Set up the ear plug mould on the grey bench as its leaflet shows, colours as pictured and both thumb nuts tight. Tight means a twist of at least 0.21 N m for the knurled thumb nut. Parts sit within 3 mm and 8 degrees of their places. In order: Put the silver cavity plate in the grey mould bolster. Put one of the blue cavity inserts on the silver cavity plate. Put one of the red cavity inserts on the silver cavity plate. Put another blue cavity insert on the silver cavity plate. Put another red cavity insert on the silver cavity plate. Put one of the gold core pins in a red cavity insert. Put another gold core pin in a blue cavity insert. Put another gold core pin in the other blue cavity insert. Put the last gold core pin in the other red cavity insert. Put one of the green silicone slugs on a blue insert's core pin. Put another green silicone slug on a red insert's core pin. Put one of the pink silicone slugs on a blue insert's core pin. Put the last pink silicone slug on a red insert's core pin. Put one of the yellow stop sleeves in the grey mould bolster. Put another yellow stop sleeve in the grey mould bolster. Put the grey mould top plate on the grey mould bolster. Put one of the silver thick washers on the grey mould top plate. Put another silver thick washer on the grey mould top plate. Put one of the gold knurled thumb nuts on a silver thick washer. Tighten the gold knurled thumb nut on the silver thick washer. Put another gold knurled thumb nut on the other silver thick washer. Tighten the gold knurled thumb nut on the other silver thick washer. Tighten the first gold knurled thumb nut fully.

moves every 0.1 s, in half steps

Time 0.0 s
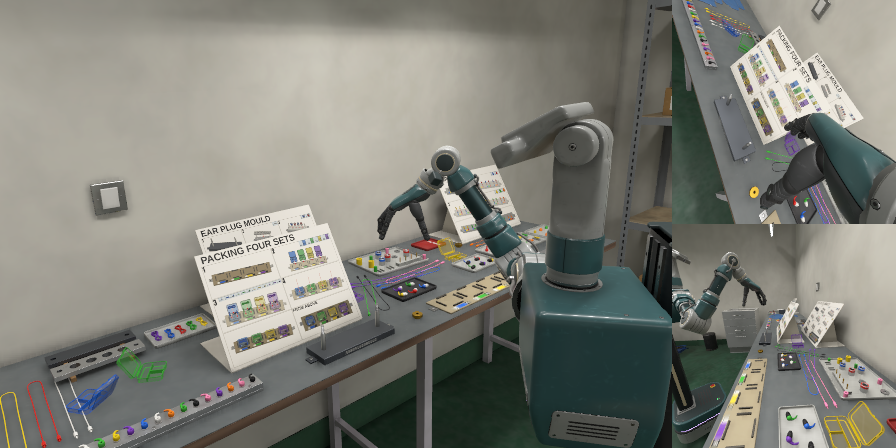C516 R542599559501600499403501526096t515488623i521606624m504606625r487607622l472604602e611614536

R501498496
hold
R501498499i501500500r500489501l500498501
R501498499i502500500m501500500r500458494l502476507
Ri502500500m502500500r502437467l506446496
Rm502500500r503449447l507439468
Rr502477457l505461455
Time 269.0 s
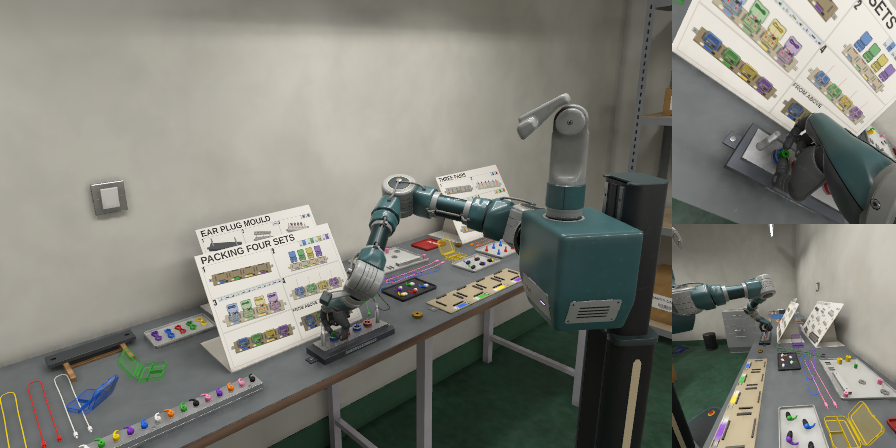C516 R494659535498600503440497580009t517529605i518562607m507545564r490543557l478541551e543577582

Rt500493502m500500506r500498507l501497504
Rt500495502i500501501m500500506r500500504l501498505
Rt500497501i500499500m500500505r500500504l500500503
Rt500503500m499499504r500500502l500500503
R502488499r500500502
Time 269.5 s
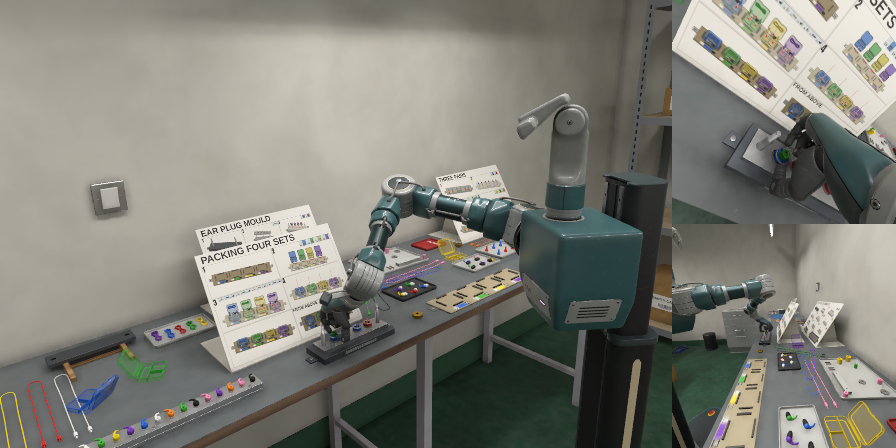C516 R494659535498600503440497580017t517523607i517568608m506544573r490541564l478539557e542577582

R504474498m500500501
R503454496r500499501l500500501
R506436495r500499501e511464503
R518428477e507456492
R538432448r500500501
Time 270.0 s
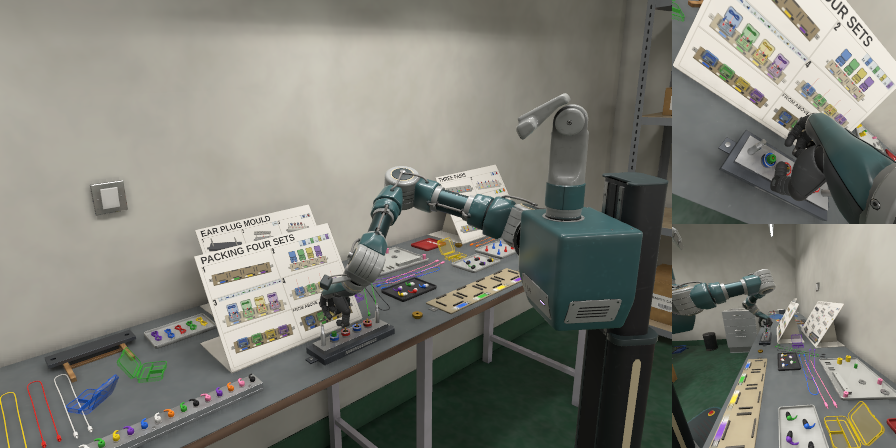C516 R495647534498600502440497580014t517526607i517568608m506544574r490540565l478539559e545570583

R560452426
R577476415
R581494451
R575500518e517494527
R559500580e546496580
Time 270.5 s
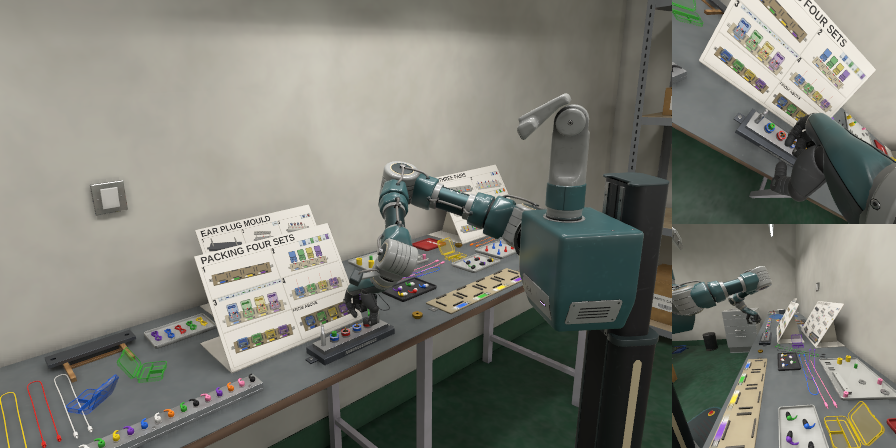C516 R512641522497600503439496579014t517526607i517568608m506544574r490541566l478539559e543566578

R544500610e566502605
R532502618e581512611
R528500618e593518609
R529500616e605524606
R529498616e615534600
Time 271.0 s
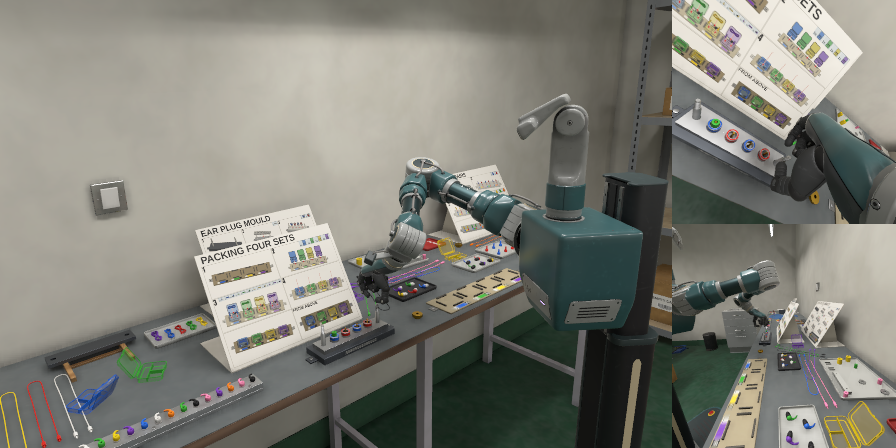C516 R521641552498600502440497580014t517526607i517568608m506544574r490541566l478539559e564569605

R529500616e624546591
R528500619e634558579
R529500616e642576568
R529500616
R530500618
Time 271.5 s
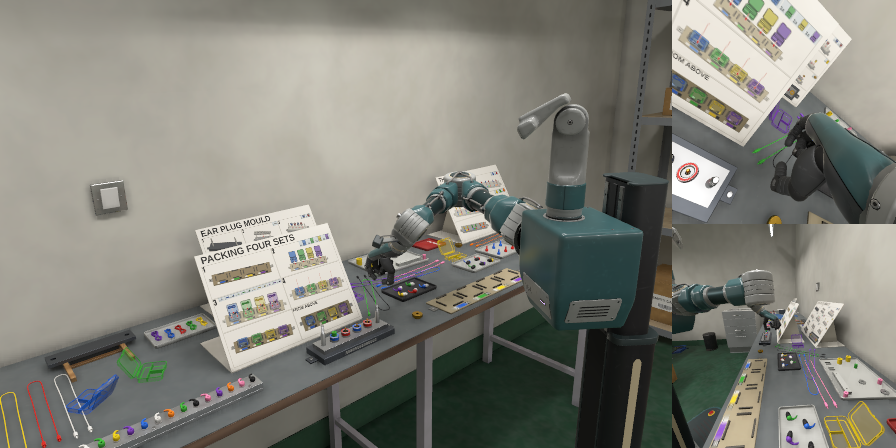C516 R527641582498600502439497579014t517526607i517568608m506544574r490541566l478539559e597585624

R528500619
R528500619
R528500619e611570492
R527498617500500500500
R527498617
